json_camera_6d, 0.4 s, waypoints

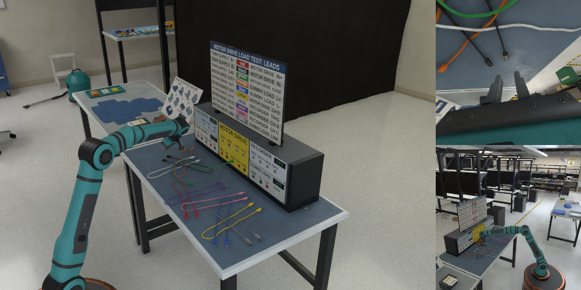R -306 29 2129, -46 59 66, -56 39 -73, 26. Camera 1070, -2 -89 -46
{"arm": {"position": [-0.306, 0.029, 2.129], "rotation": [0.691, 0.706, -0.152, -0.557, 0.388, -0.734], "gripper": 0.026}}

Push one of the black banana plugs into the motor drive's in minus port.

{"arm": {"position": [-0.309, 0.085, 2.160], "rotation": [0.487, 0.870, 0.079, -0.570, 0.386, -0.726], "gripper": 0.026}}
